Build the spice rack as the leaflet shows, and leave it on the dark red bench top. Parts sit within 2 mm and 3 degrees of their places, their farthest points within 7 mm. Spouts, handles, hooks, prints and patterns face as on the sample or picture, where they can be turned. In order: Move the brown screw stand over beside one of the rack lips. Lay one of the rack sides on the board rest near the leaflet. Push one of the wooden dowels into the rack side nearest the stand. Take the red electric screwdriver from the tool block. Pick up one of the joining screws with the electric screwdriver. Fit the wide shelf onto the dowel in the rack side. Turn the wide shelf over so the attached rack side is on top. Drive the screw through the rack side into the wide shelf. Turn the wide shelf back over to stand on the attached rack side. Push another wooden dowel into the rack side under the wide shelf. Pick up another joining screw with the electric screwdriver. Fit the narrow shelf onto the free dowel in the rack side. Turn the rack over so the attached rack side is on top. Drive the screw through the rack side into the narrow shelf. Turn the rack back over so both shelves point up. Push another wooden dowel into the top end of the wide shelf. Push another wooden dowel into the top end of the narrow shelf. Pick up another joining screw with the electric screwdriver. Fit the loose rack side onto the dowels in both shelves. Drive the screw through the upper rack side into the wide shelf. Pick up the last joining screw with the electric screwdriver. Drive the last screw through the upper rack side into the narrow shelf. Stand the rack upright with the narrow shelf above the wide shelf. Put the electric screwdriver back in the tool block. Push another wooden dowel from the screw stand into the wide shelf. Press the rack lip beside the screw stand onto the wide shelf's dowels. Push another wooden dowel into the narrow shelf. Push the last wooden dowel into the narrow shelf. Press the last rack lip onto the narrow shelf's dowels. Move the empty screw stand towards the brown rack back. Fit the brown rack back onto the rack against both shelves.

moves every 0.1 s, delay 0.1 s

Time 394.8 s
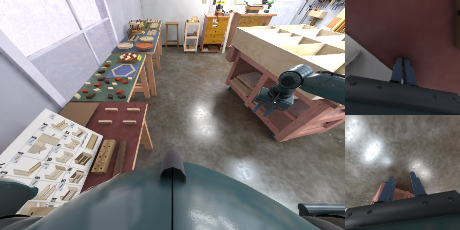C549 R604603342511598518417499556036e628541264 L332663277516598512435502576006e367553244 E500549

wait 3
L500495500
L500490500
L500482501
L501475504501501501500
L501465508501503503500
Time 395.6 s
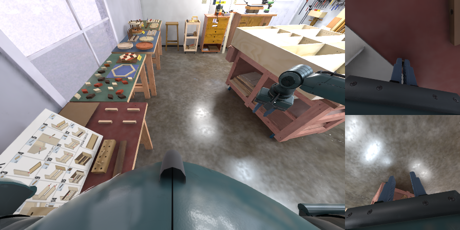C549 R604603342511598518417499556036e628541264 L332657278516598512435501576006e366550242 E500549

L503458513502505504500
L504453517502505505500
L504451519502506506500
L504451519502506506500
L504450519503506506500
